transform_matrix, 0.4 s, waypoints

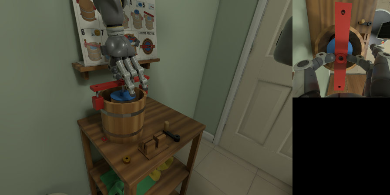R 568 261 241, -2 -15 -99, -99 -17 4, 30, tips 0 -29 158, 30 95 176, 0 25 160, -30 96 176. Base. Camera 56 491 438, 75 -51 -42, -54 -84 5
matrix: 0.171 -0.985 -0.016 0.568 -0.975 -0.167 -0.147 0.261 0.142 0.040 -0.989 0.241; gripper: 0.030; thumb: 0.000 -0.029 0.158; index: 0.030 0.095 0.176; middle: 0.000 0.025 0.160; ring: -0.030 0.096 0.176
base: 0.000 0.000 0.000

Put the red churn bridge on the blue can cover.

matrix: 0.172 -0.985 -0.014 0.568 -0.975 -0.168 -0.146 0.261 0.141 0.039 -0.989 0.232; gripper: 0.016; thumb: 0.000 -0.021 0.155; middle: 0.000 0.012 0.155; ring: -0.030 0.097 0.176
